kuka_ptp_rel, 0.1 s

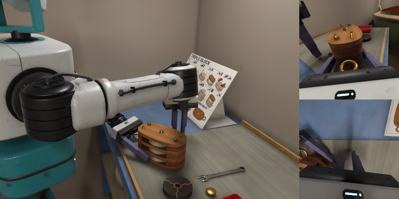R joints 89 4 -103 51 -83 79 -16, 576 -43 50, 0 0 -100, 89 -46 0, 23. L joints 67 38 -111 101 -125 -11 6, 438 -60 34, 25 -92 -31, -97 -26 0, 98. Torso joints 389. Base. Camera -59 -652 552, 58 72 -38, 79 -62 1

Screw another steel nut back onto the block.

R: PTP_REL {A1 -0.06, A2 -0.15, A3 0.05, A4 -0.33, A5 0.08, A6 0.12, A7 -0.51}
L: GRIP(88.2)
